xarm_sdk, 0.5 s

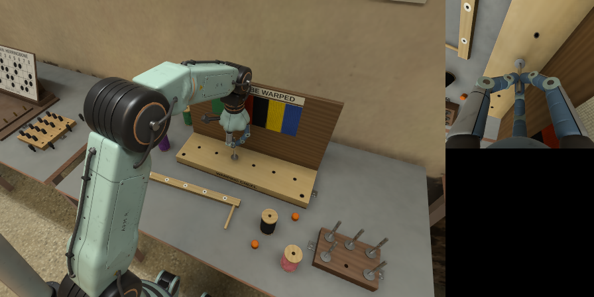R 499 -62 125, -1 0 -100, 100 0 -1, 2, tips 0 -10 145, 8 4 145, -7 4 145. Base. Camera -34 -297 753, 59 31 -75, 42 -90 -4
arm.set_servo_cartesian([499.3, -62.2, 125.4, -179.3, 0.0, 89.9])
arm.set_gripper_position(12)
arm.move_thumb(0.0, -9.8, 145.1)
arm.move_index(7.7, 3.9, 144.8)
arm.move_middle(-7.4, 4.1, 144.7)
base.move(0.0, 0.0, 0.0)

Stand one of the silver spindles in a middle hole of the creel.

arm.set_servo_cartesian([499.3, -62.2, 114.7, -178.9, -0.1, 89.8])
arm.set_gripper_position(21)
arm.move_thumb(0.0, -11.9, 145.1)
arm.move_index(9.9, 5.0, 145.0)
arm.move_middle(-9.6, 4.8, 144.8)
